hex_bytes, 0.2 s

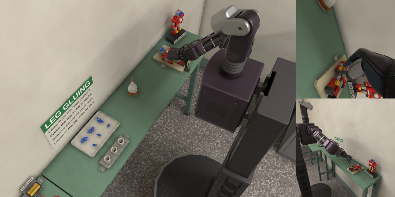R 135 1152 1066, 15 89 44, -95 0 32, 4, tips 13 28 104, 13 51 106, 6 37 57, -9 35 50, -18 34 45. Base. Camera 1228, 0 81 58, 100 0 0

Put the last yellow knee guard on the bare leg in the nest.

67F78592A8C57F1956FFF800800800800800800800800800800800800800800800800800800
